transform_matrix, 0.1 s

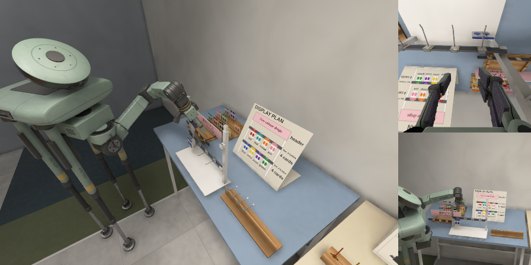R 675 206 218, 31 30 -90, -77 64 -6, 58. Base. Camera 975 -492 747, -32 73 -60, 93 36 -7
matrix: -0.555 -0.770 0.315 0.675 -0.712 0.636 0.298 0.206 -0.429 -0.059 -0.901 0.218; gripper: 0.058
base: 0.000 0.000 0.000

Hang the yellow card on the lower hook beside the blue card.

matrix: -0.548 -0.782 0.297 0.707 -0.741 0.619 0.260 0.246 -0.387 -0.078 -0.919 0.236
